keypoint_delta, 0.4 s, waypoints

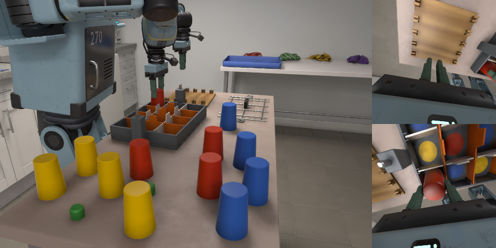R -116 292 1062, -1 100 0, -36 0 -93, 53. L -17 230 1306, 0 100 0, -28 0 -96, 13. Base. Camera 386, 0 37 93, 100 1 0

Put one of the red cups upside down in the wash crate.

R499510500507500514496501485 L500500500 B500500500
